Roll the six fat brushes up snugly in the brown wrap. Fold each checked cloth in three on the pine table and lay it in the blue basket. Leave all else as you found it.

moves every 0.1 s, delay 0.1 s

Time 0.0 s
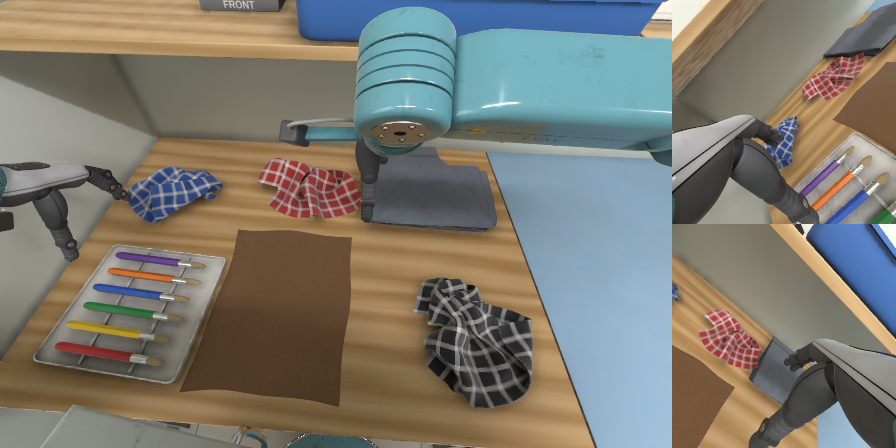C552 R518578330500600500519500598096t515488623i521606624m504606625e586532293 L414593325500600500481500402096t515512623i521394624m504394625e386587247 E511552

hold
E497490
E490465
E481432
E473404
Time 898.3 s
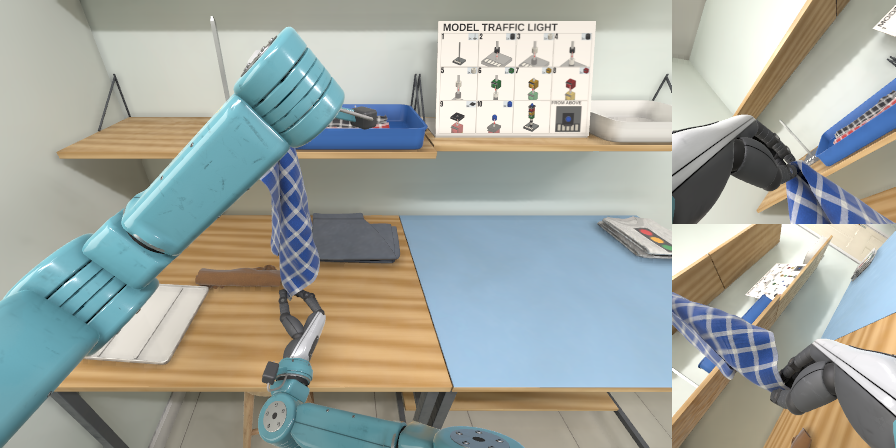C534 R481618360444479580582500558000t515539624i521554625m504555625e542600278 L481532370476573564526568432000t515459623i521446625m504444624e444559306 E500534

Rt500504500i500494499m500495500
Rt500505500i500494499m500495500
Rt500507500i500494499m500495500
Rt500506498i499496498m500499499
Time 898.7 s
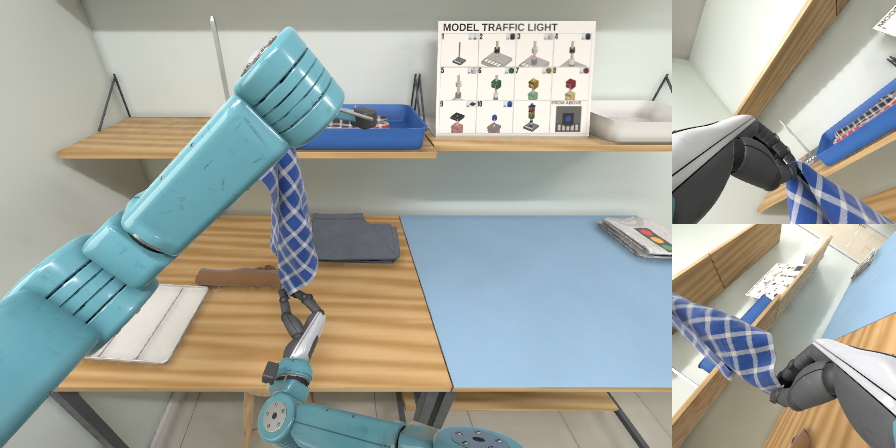C534 R481618360444479580582500558000t515539626i522552626m504551626e542600278 L481532370476573564526568432000t515459623i521446625m504444624e444559306 E500534

Rt501512496i498491497m500496498
Rt501518493i498488495m500494496
Rt502519493i498487495m500493497
hold
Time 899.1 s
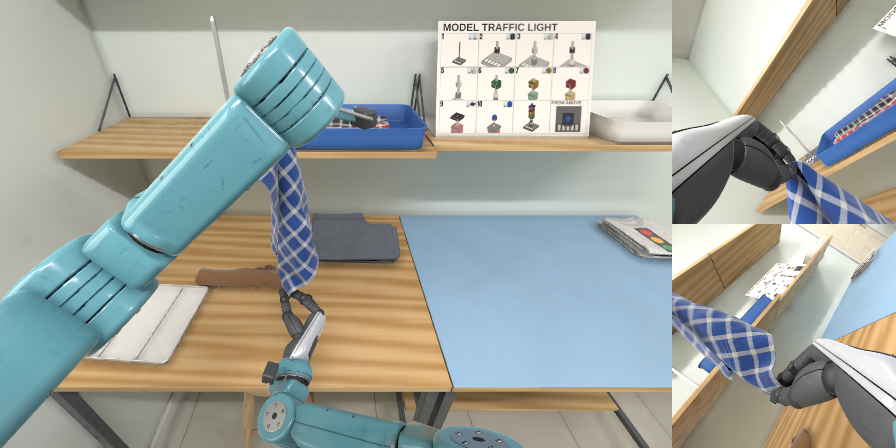C534 R481617360444479580582500558000t515540626i521550625m504549625e542600278 L481532370476573564526568432000t515459623i521446625m504444624e444559306 E500534

hold
hold
hold
hold
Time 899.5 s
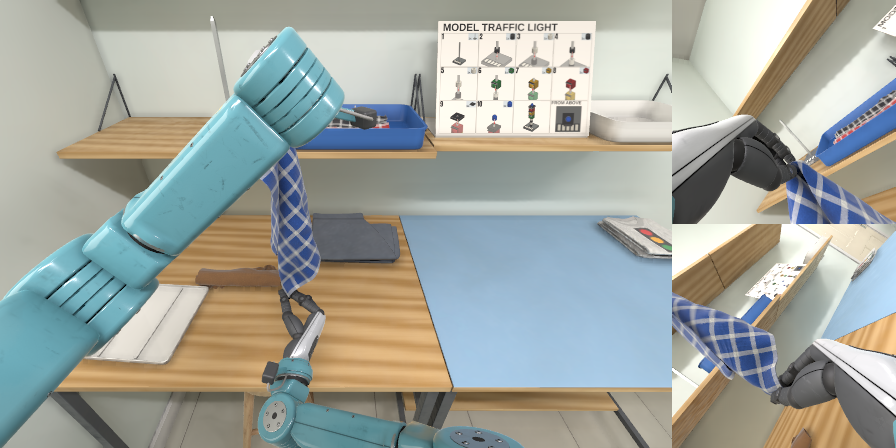C534 R481617360444479580582500558000t514540626i520550625m503549625e542600278 L481532370476573564526568432000t515459623i521446625m504444624e444559306 E500534

hold
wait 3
R503500498500499500500 L499502499500501500500
R507501497500498500500 L498505498
R512502495499496499500 L496508497499502500500
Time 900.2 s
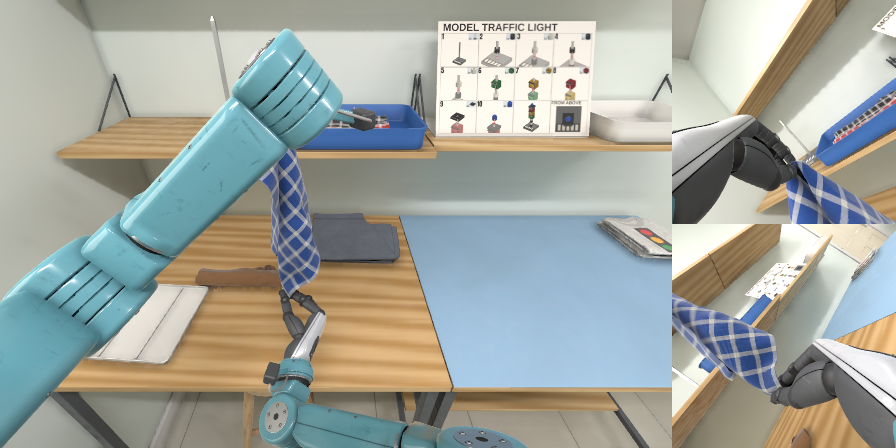C534 R482618359443479579581500559000t514540626i520550625m503549625e545601279 L481533369477573564525568431000t515459623i521446625m504444624e443560305 E500534

R516502493499494499500e534505506 L494511497499503500500
R520502491499493499500 L492514496499503500500
R522502491499493499500 L491516495499503499500
R523502491499492499500 L491517495499504499500
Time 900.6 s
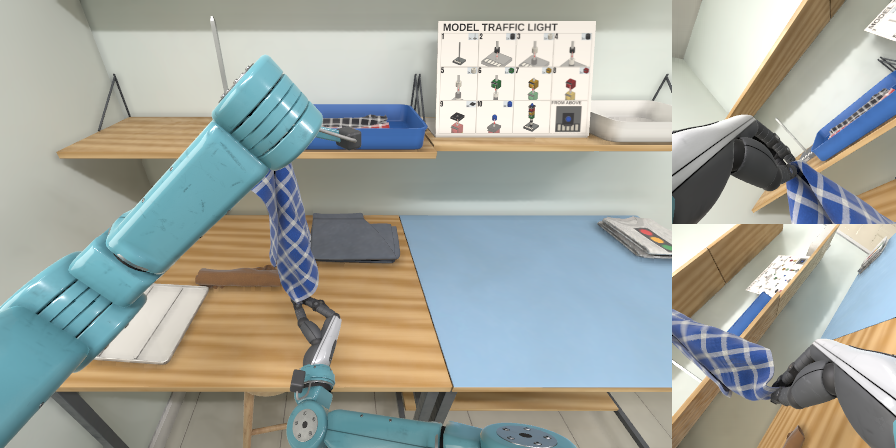C534 R491619355434482573574500567000t514540625i520550625m503549625e561603280 L477540367481574564522567429000t515459623i521446625m504444624e438565304 E500534

R523502491499492499500 L492517496499504500500
R524501491499492499500e539495501 L492517497499504500500e483512493
R524501492499492499500e537493502 L491516497498504500500
R523501493499492498500e536491500 L491517497498505500500
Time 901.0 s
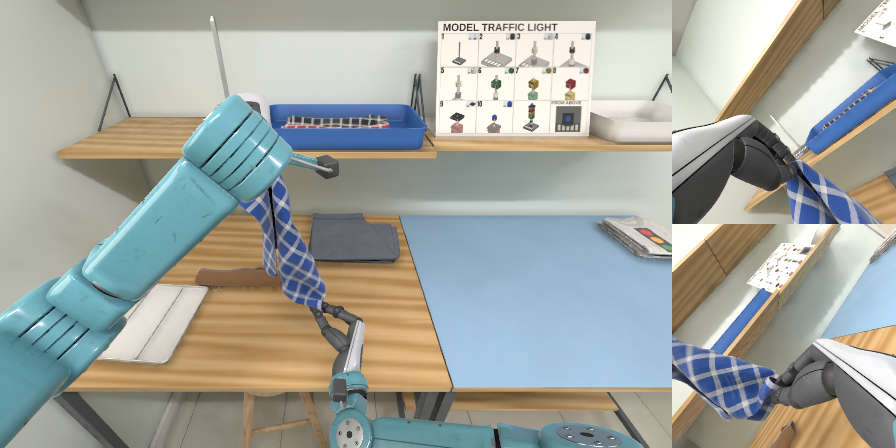C534 R501619351425485565566500575000t514540625i520550625m503549625e578602281 L474547366485575564517566426000t515459623i521446625m504444624e431571301 E500534

R523502493498492498500e534491498 L491516497499505500500
R522502494498492498500e531490498 L492515497499504499500
R519501495499494498500e526491498 L493513498499503499500
R514501497500495499500 L495510499499503500500
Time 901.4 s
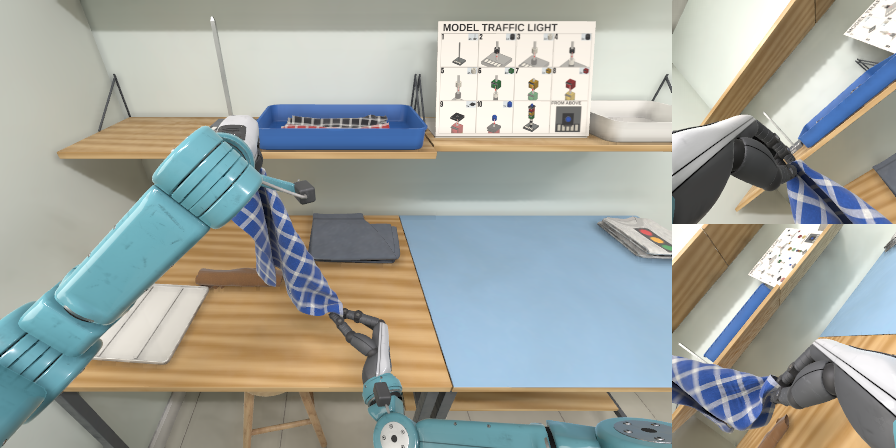C534 R508620348419489558558500581000t514540625i520550625m503549625e591598280 L471553365489576564513565425000t515459623i521446625m504444624e424576297 E500534

R509501498500497500500 L496507499
R504500499
L499501500
hold
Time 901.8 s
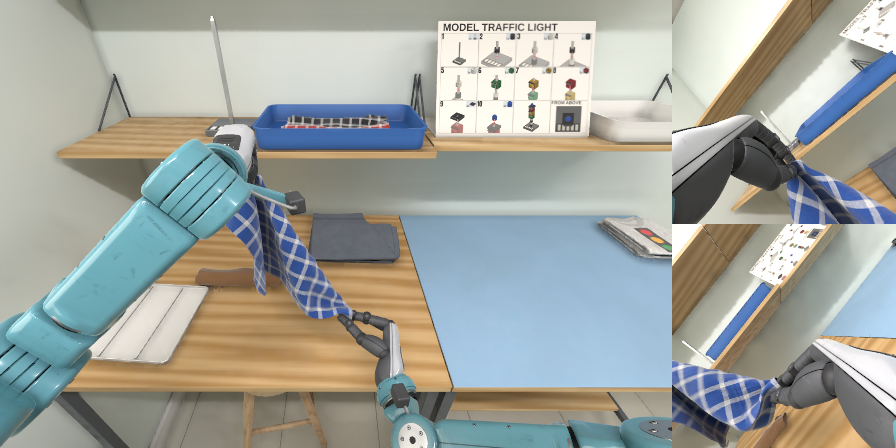C534 R510620348418489556556500583000t514540625i520550625m503549625e594597279 L470555365490577563512564424000t515459623i521446625m504444624e423578296 E500534

hold
hold
hold
hold
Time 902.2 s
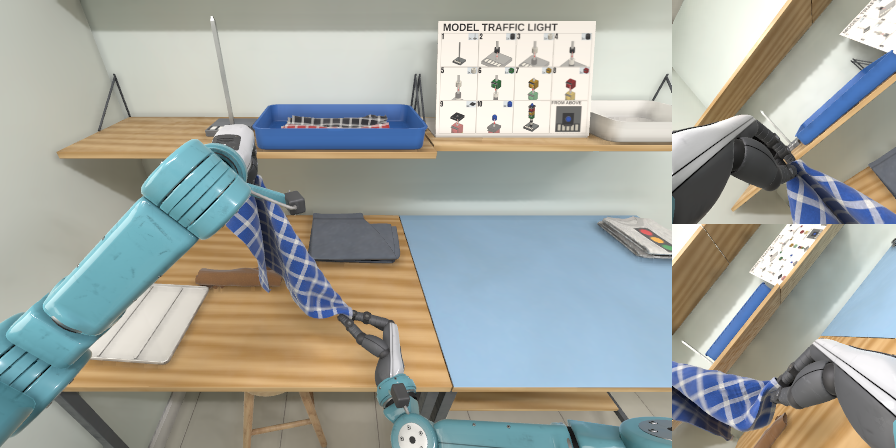C534 R511620348418489556556500583000t514540625i520550625m503549625e594597279 L470555365490577563512564424000t515459623i521446625m504444624e423578296 E500534

Re502504494
Re502512484
Re501518477
Re499520474
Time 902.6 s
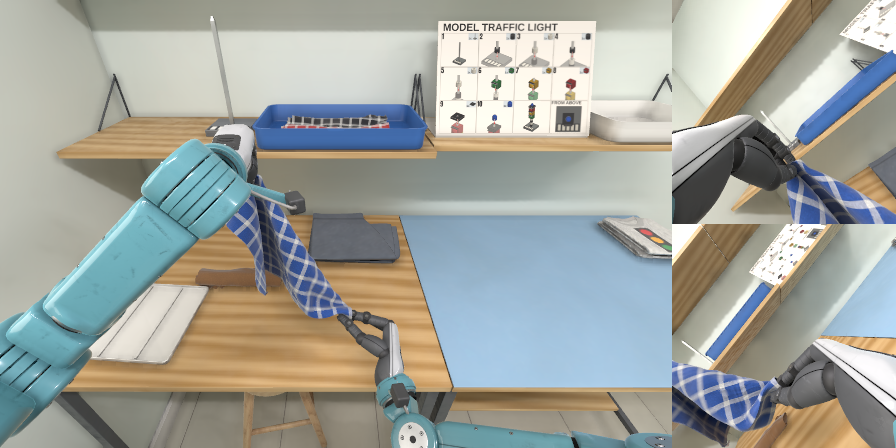C534 R510620348418489556556500583000t514540625i520550625m503549625e594602274 L470555365490577563512564424000t515459623i521446625m504444624e423578296 E500534

Re497520473
R500500500500499500500e494519473
Re491518473
R500500499500500500500e488517473
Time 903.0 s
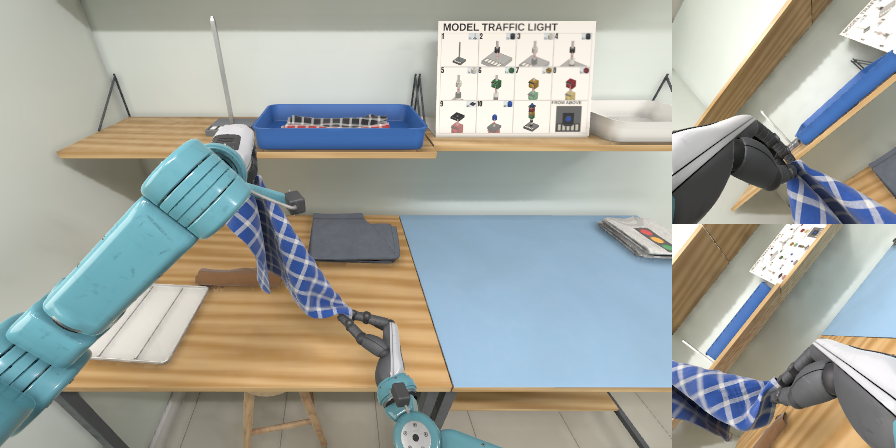C534 R510620348417489555556500583000t514540625i520550625m503549625e592610262 L470555365490577563512564424000t515459623i521446625m504444624e423578296 E500534

Re486516474
Re483516474
Re480515474
Re479512476
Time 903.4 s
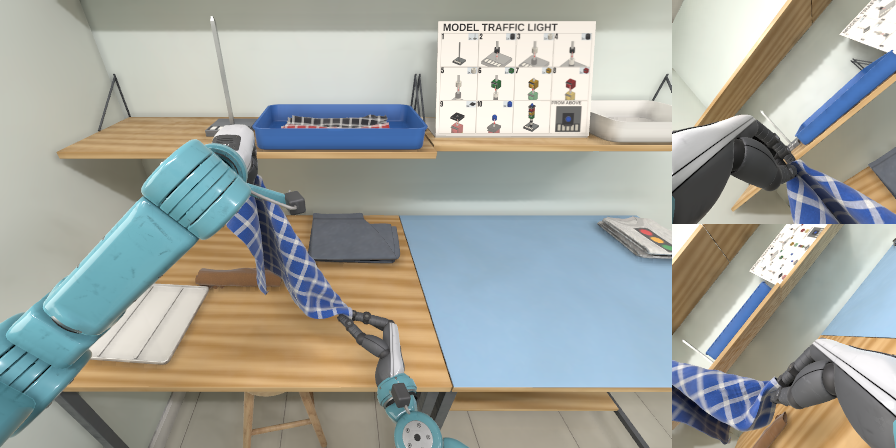C534 R510620347417489555556500583000t514540625i520550625m503549625e585616251 L470555365490577563512564424000t515459623i521446625m504444624e423578296 E500534

Re484508484
hold
hold
hold
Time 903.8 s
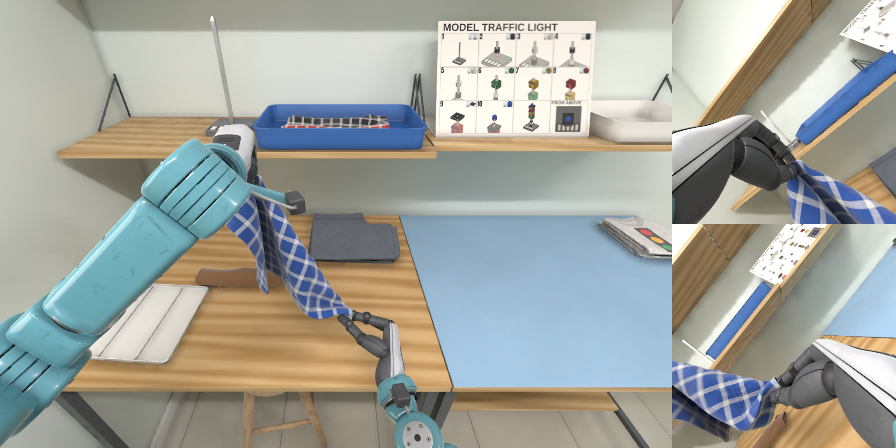C534 R510620347417489555556500583000t514540625i520550625m503549625e581618247 L470555365490577563512564424000t515459623i521446625m504444624e423578296 E500534

hold
hold
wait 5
Re490504491
Re479507482
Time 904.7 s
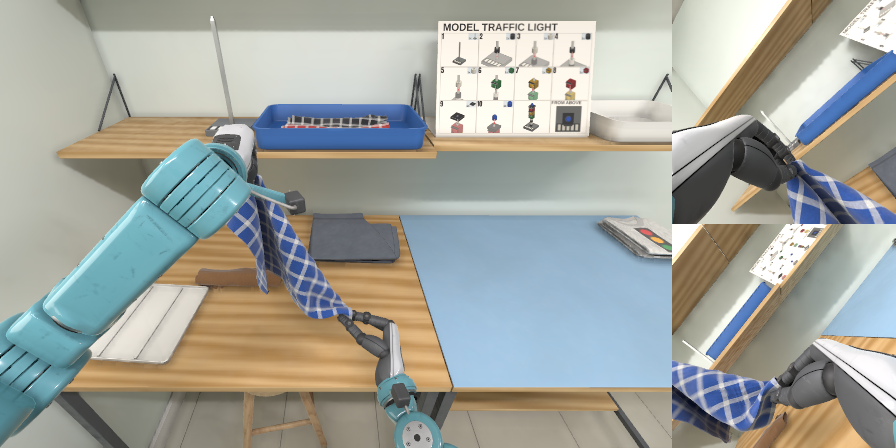C534 R510620347417489555556500583000t514540625i520550625m503549625e579619245 L470555365490577563512564424000t515459623i521446625m504444624e423578296 E500534

Re474507480
R500500500e475504483
Re479503487
Re483502490
